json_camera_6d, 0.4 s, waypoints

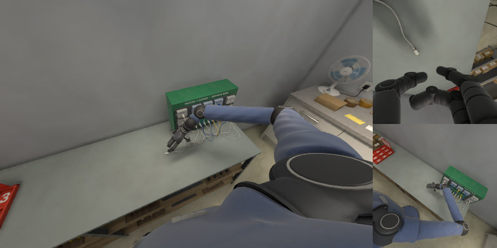R -132 171 903, -62 69 37, -5 44 -89, 0, tips 0 -28 170, 15 12 178, -15 -25 119. Base. Head -24 47. Camera 926, 0 -68 -73
{"arm": {"position": [-0.132, 0.171, 0.903], "rotation": [0.782, 0.574, 0.244, -0.046, 0.444, -0.895], "gripper": 0.000, "thumb": [0.000, -0.028, 0.170], "index": [0.015, 0.012, 0.178], "middle": [-0.015, -0.025, 0.119]}, "base": [0.000, 0.000, 0.000], "head": [-0.412, 0.819]}

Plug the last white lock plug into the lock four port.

{"arm": {"position": [-0.146, 0.206, 0.986], "rotation": [0.780, 0.577, 0.242, -0.055, 0.448, -0.892], "gripper": 0.000, "thumb": [0.000, -0.028, 0.170], "index": [0.015, 0.012, 0.178], "middle": [-0.015, -0.025, 0.119]}, "base": [0.000, 0.000, 0.000], "head": [-0.411, 0.819]}
